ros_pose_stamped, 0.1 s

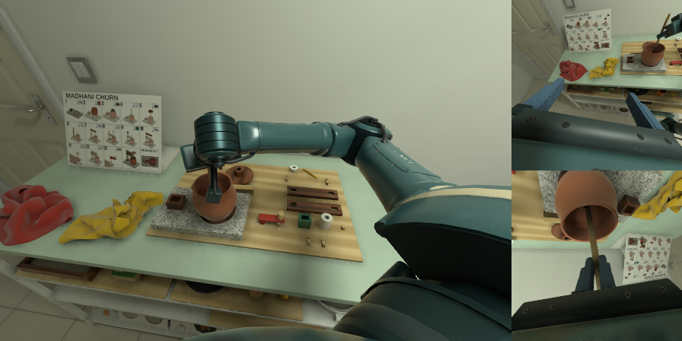R 504 -162 222, 70 -11 -70, 17 99 1, 11. L 305 306 402, 79 -34 -52, -56 -74 -37, 110. Base. Head -32 39. Camera 102 -46 520, 66 -42 -63, -54 -84 0
right_pose: {position: {x: 0.5039, y: -0.1623, z: 0.2225}, orientation: {x: 0.080, y: 0.920, z: -0.029, w: 0.383}}
right_gripper: {position: 0.0107}
left_pose: {position: {x: 0.3052, y: 0.3064, z: 0.4023}, orientation: {x: -0.793, y: 0.358, z: -0.492, w: 0.009}}
left_gripper: {position: 0.1100}
base: {forward: 0.0000, left: 0.0000, turn_left: 0.000}
head: {pan: -0.565, tilt: 0.676}

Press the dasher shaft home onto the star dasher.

right_pose: {position: {x: 0.5036, y: -0.1629, z: 0.2224}, orientation: {x: 0.080, y: 0.920, z: -0.028, w: 0.382}}
right_gripper: {position: 0.0000}
left_pose: {position: {x: 0.3051, y: 0.3064, z: 0.4024}, orientation: {x: -0.793, y: 0.358, z: -0.492, w: 0.009}}
base: {forward: 0.0001, left: 0.0002, turn_left: 0.000}
